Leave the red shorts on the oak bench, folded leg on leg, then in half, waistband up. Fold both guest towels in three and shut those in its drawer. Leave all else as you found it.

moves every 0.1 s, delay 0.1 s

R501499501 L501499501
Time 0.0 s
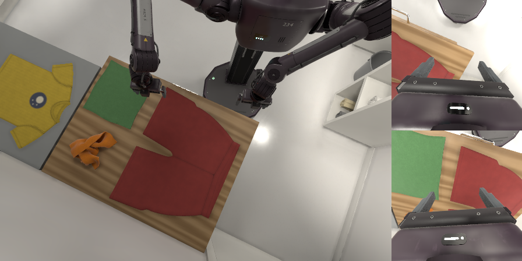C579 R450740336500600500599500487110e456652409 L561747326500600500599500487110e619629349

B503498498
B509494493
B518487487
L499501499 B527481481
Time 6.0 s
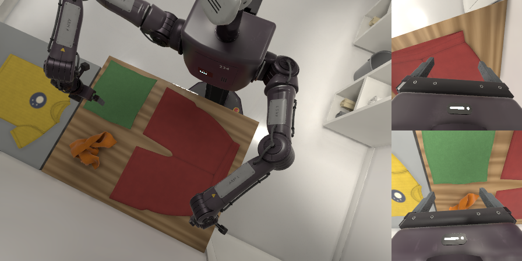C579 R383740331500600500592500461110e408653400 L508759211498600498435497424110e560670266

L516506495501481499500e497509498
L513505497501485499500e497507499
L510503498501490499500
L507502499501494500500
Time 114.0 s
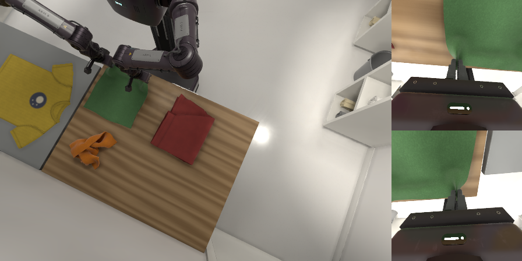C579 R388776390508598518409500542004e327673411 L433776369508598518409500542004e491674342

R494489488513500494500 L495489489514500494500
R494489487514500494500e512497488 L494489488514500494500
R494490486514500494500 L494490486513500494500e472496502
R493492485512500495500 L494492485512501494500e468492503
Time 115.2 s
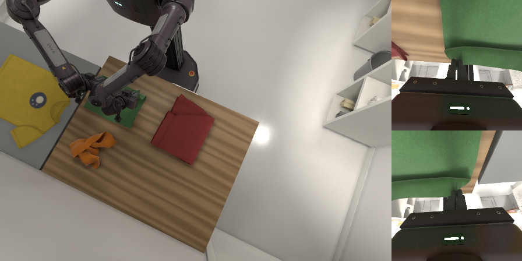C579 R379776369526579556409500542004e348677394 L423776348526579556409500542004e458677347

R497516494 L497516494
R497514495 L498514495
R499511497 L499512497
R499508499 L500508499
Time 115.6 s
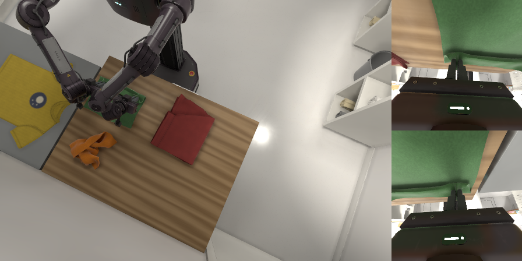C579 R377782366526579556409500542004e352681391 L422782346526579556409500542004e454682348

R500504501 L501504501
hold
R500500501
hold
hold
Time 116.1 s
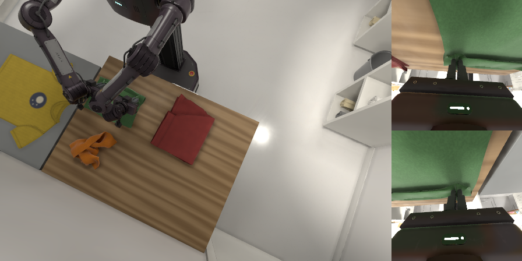C579 R377784366526579556409500542004e353683391 L421784345526579556409500542004e453684348

R502500504 L502500504
R503500507 L503500507
R503500508 L504501508
R503501507500500500512 L504502508500500500512
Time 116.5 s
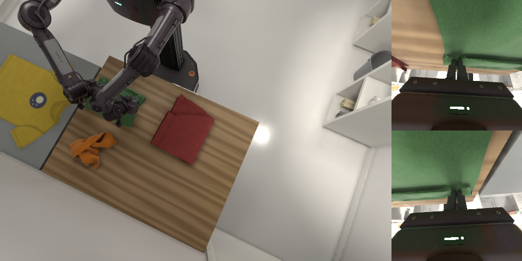C579 R378784367525579556409500542004e351683392 L422784346525579556409500542004e455683348

R501501505 L504502505
R499500504500501500524 L505501502500500500524
R497499504 L507500501
R495499504500500500532 L508500500500500499527
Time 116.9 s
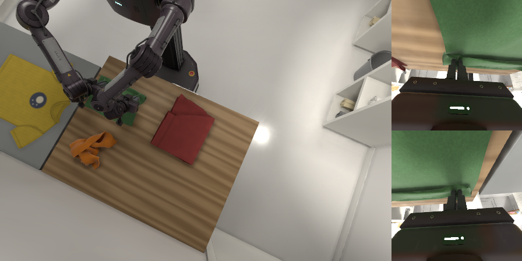C579 R378784368526579555409500542004e350683392 L423784347525579556409499542009e456683347

R495498504 L507498499
R495495504 L506495499
R497489503499500501500 L504488500498500501500
R500482502496500502500 L502481501496500502500
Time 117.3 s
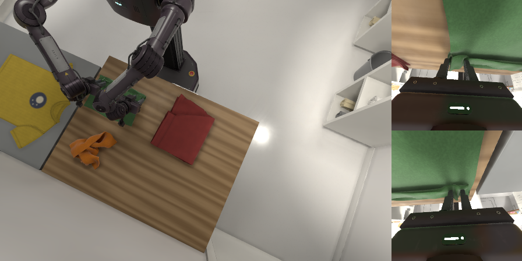C579 R375783369526579556409500542025e348682393 L425783346526579556409500542036e457682346

R502473503492500503500 L502474503493500503500
R502468504489500505500 L502468504489500505500
R500468501486500507500 L500467501486500507500
R499471497485500507500 L499471497484500507500
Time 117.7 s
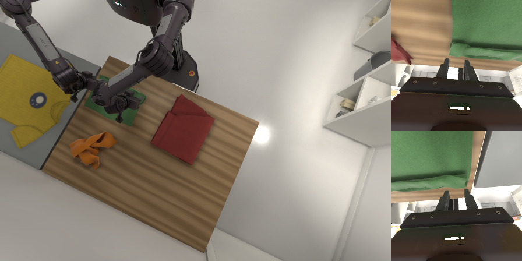C579 R375773370522586546409500542036e339673400 L426773347522586547409500542036e470672344

R498476493485500507500 L497476494484500507500
R496482492486500506500 L496482492487500507500
R497490495492500504500 L497490494492500504500
hold
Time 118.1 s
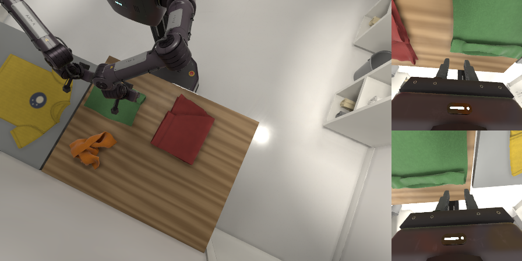C579 R374762367512596525409500542036e332664410 L425762344511596526409499542036e483663345

R501499500500500500500
hold
hold
hold
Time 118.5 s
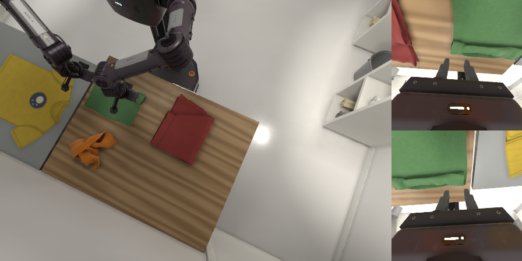C579 R374761367511597523409500542036e331663410 L424761343511597523409500542036e483663345

R500500502
R500500502 L502500501
R500500502
hold
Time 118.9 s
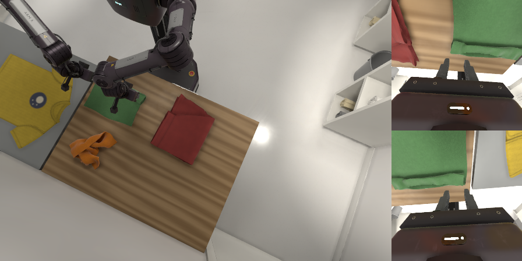C579 R374761367511597523409500542036e331664410 L424761343511597523409500542036e484663345

hold
R506502505498500501507 L499502508498500501507
R513506509496500502519 L498506516496500502519
R518511513494500503500e499502500 L499511522494500503500
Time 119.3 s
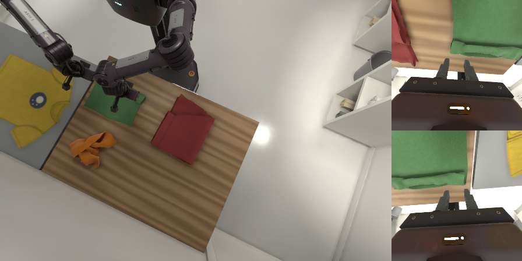C579 R376762368510597522409500543036e331664411 L424762345510597521409500542036e484663345

R521515516492500503528 L499515525493500503528
R520518516492500503500 L499518524492500504500e500507498
R516520514493500503524 L500520521493500504508e498506498
R511522512494500503500 L502522517494500503500
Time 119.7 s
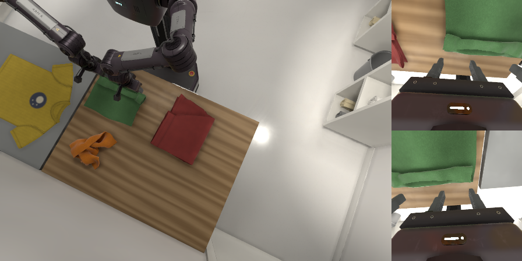C579 R385771375505599509409500543068e330667410 L424771356504599510409500542068e486666344

R508523511494500503500 L504523513494500503500
R505523509495500502500 L504523509495500502500
R503522507496500502500 L503522507496500502500
R501518505497500502500 L502518505497500502500
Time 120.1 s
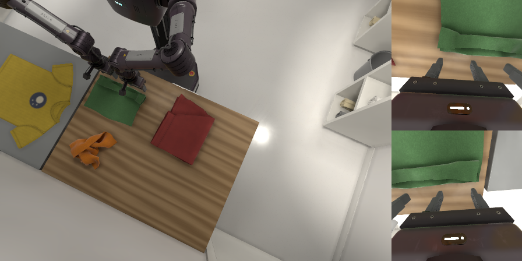C579 R387780378501600503410500543068e331671408 L425780360501600503409500542068e485670343

R501512502498500501500 L502512502498500501503
R499506498 L499506498
R497502494499500500500 L497502494
R495501491 L495501490
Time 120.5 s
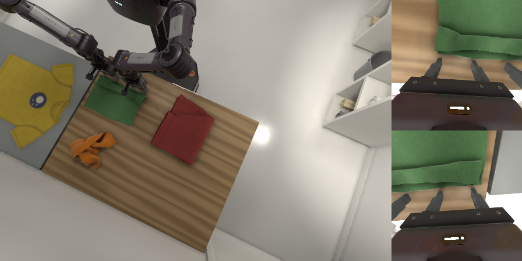C579 R387785378500600500410500543068e332674406 L425785360500600500409500542071e484674342

R494500488 L494500487
R494500486 L494500487500500500497
R494500485 L494500486499500500509
R494501486e504498497 L493501485
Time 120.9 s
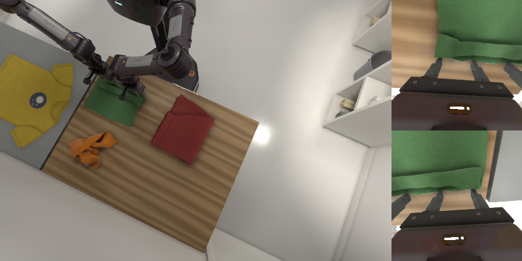C579 R384785371500600500410500543068e332675405 L422785353500600500409500543068e482674342

R493501486 L493501485
R493500485 L494500486e492499501
R493500485 L494500486
R493500486 L493500486
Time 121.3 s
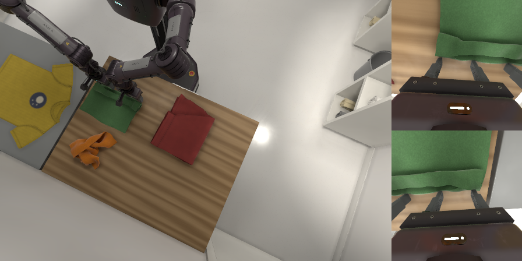C579 R380786364500600500410500543068e334674404 L418786346500600500409500543070e480674342

R493500486 L493501486
R493500486 L493500486
R493500486 L493500485
R493500486 L493500485
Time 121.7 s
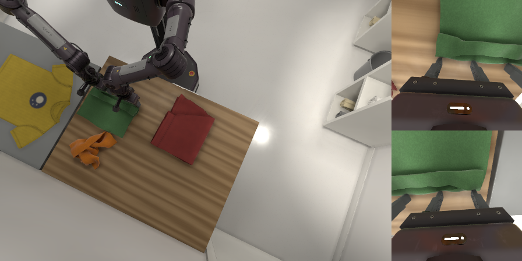C579 R377786358500600500409500543068e334675403 L416786341500600500409500542070e478675342

R494500486 L494499486
R495499488 L495498488
R496498491 L496498491
R498498495 L498499495
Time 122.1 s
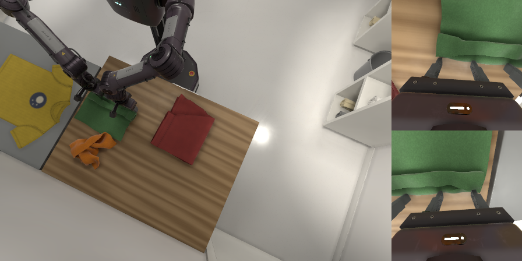C579 R375786352500600500409500543068e336675402 L413786334500600500409500542070e475675342

hold
hold
hold
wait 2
R500500500 L500499500
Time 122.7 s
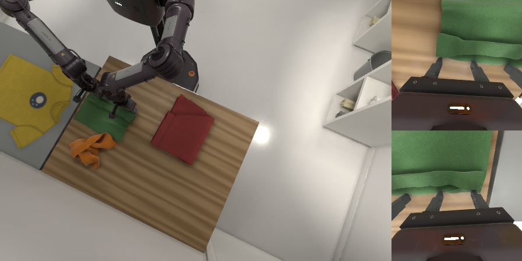C579 R374786351500600500409500543068e336675402 L412786333500600500409500542070e475676342

hold
hold
hold
R499496507500500500490 L505497502500500500490
R497494513500500500490 L510495503500500500490
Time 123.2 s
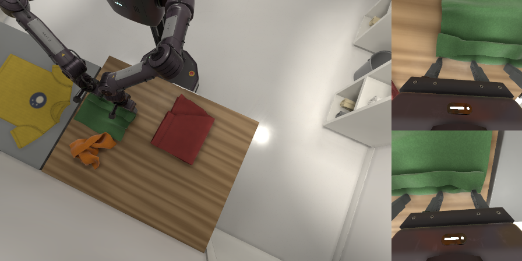C579 R374786351500600500410500543068e337676401 L412786333500600500409500542070e475676342

R493495513500500500490 L512495502500500500490
R490498511 L513497500
R488499508500500500464 L513499497500500500460
R488500506 L511500495
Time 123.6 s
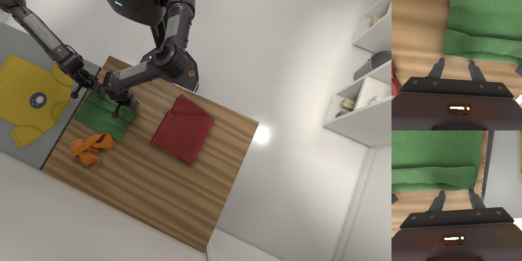C579 R371784356500600500409500542058e332674406 L418784333500600500409500543053e481674342

R492500501 L505500495
R496500497 L500500495
R497500495 L498500494
R497500494 L497500493
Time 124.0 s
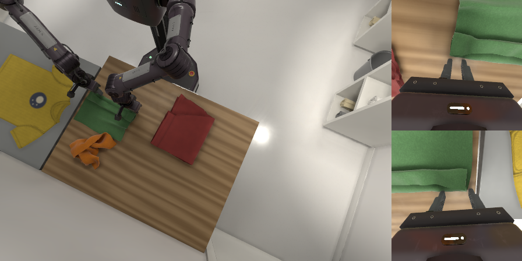C579 R368784356500600500409500542050e331674407 L419785331500600500410500543022e481674342

R497499493e506498495 L496499493
R496498493 L497498493
R497496492 L497497493
R497496493 L497496493e492498501
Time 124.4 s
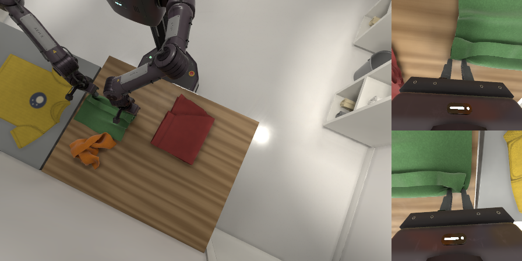C579 R366784353500600500409500542022e332673406 L418785327500600500410500543022e479675342

R497496493 L497496493
R497497494 L497496493
R499498496 L498497496
hold
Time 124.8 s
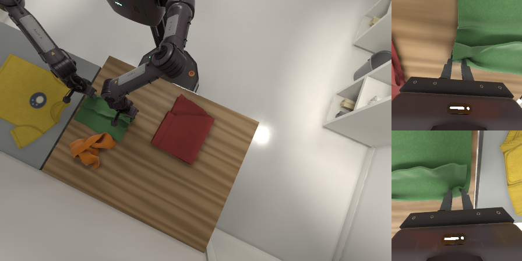C579 R364783349500600500409500542022e333673405 L416783324500600500410500543022e477674342

hold
hold
R500499501 L501500501
R500501498 L499502499
R501504496 L497504498
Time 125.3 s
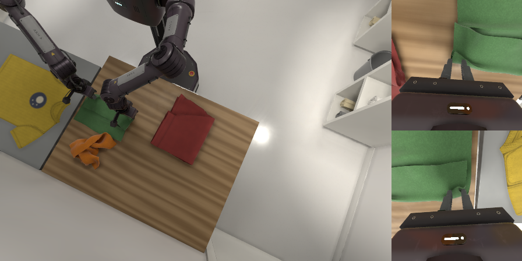C579 R364783349500600500409500542022e334673405 L416783323500600500410500543022e477674342

R501506498 L498506499
R501506501 L501506502e497509499
R503504506 L503504507e503510498
R505502511 L505502511e506509498
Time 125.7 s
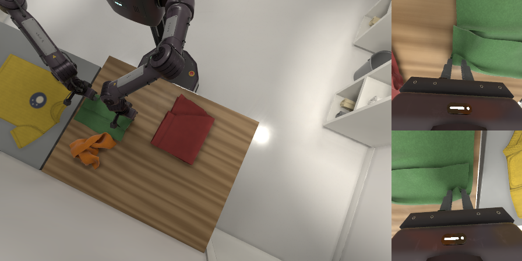C579 R364785348500600500409500543022e335675403 L415785323500600500409500542022e476676342

R506501513 L507502513
R506501514 L507502514
R506501514 L506501514
R505501513 L506502513
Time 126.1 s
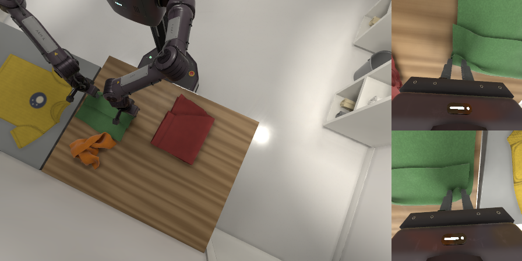C579 R367786353500600500409500542022e332675405 L417786328499600500409500542022e481677342

R503500508 L504502509
L502501504
hold
hold
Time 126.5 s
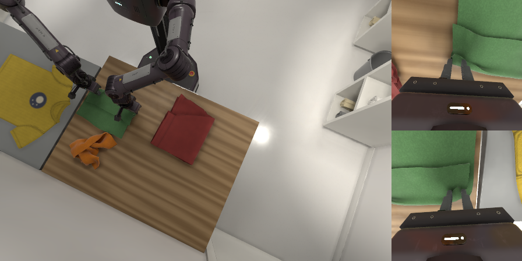C579 R368786356500600500409500543022e332675406 L418786331499600500409500543022e481677341

R504500506 L505501506
R508500511 L508501511
R510500514 L510501514
R511500515 L512501516
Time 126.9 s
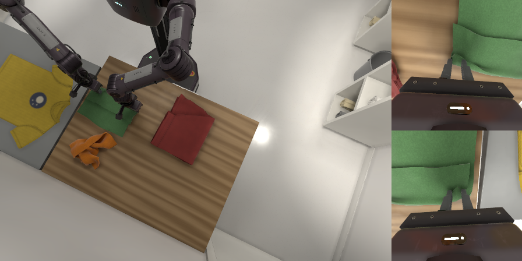C579 R371786359500600500409500542022e331675407 L421786334499600500410500543022e484677341

R511501515 L512501516
R510501515 L511501515
R510500515 L511501514
R509500514 L510501514
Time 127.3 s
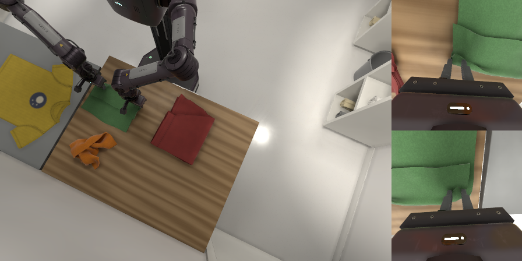C579 R374786364500600500409500542022e330675407 L425786339499600499409500542022e488677341

R507500510 L508501511
R505500507e502498498 L505501507
L503502504
hold
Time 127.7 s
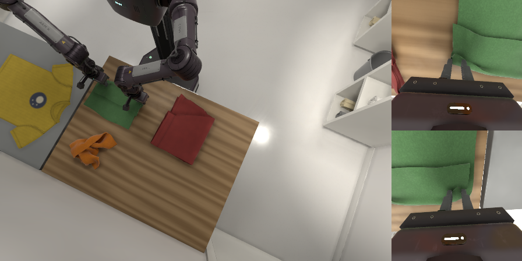C579 R377786368500600500409500542022e330674407 L427786343499600499409500543022e490677341

R500501501
hold
R500499501 L502499502501499499500
R500492500500504500500 L501492501501496499500
R499484498500508500503 L499485499500492500503
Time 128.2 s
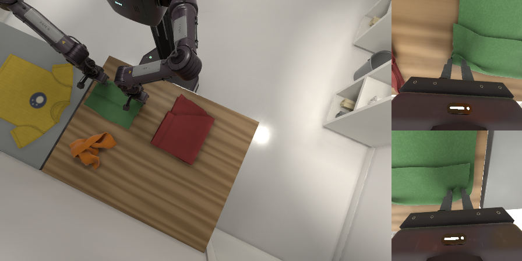C579 R377785368500600500410500545022e330674408 L427785343500600500408500540022e491676342

R498479496500512500500 L496480496499488500500
R498479495500516500500 L495479495500484500504
R497486493500518500500 L494486495500482500500e495494501
R496494493500517500500 L494494494500482499503e492498500
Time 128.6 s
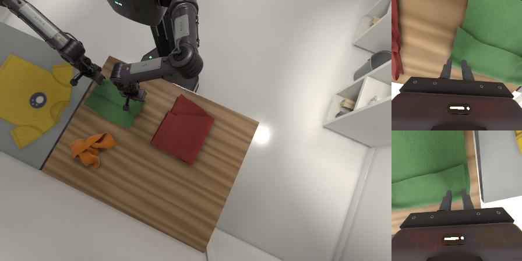C579 R376777365500600500423500564025e329671410 L425777341500600500402500518026e491673342

R496497492500517500500 L493497493501483499500
R496498491501518500503 L493497493500483500500
R496498491501518500500 L494498493500483500500
R496497491501517501500e504501495 L494498492500483499500
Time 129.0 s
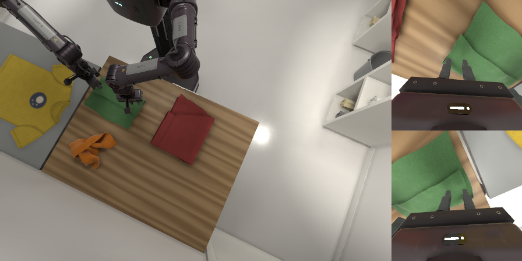C579 R374776361500600501443499582028e329673409 L422777337500600500400500492027e489675342

R495498491501517501500e505501494 L493498492500482499500
R495498490501517500500 L493498492501482499503
R495499490501517500500 L492498491501483499500
R495498489501518500503 L491498490500483499504
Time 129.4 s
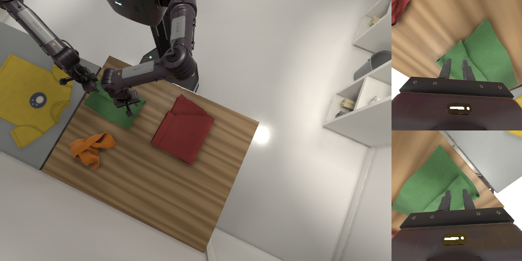C579 R372776357500600503463498593028e330673408 L419776334502600502405502468027e486676342

R495498488501518500500 L492499490500483499500
R495499488501517501504 L492499490501483499500
R495499487501517501500 L492498489501483499500
R494498486502517500500 L491498489501482499500
